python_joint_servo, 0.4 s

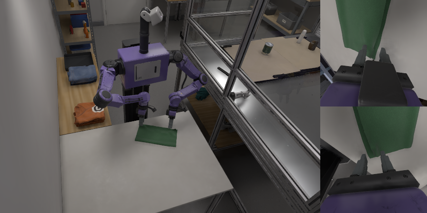R joints 91 30 56 135 28 95 27, 306 -106 34, 23 -15 -96, 81 -52 27, 40. L joints 31 46 117 128 -122 -89 -26, 411 84 39, 37 -24 -90, -75 49 -44, 40. Torso joints 757. Base. Camera 1357 -528 1329, -63 34 -70, 41 91 7
right.servo_j([1.594, 0.515, 0.978, 2.349, 0.485, 1.650, 0.476])
right.gripper.move(0.040)
left.servo_j([0.534, 0.810, 2.042, 2.227, -2.123, -1.560, -0.457])
left.gripper.move(0.040)
torso.move(0.757)
base.move(0.000, 0.000, 0.000)

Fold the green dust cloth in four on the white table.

right.servo_j([1.627, 0.542, 1.030, 2.390, 0.524, 1.698, 0.436])
left.servo_j([0.560, 0.819, 2.071, 2.273, -2.049, -1.631, -0.424])
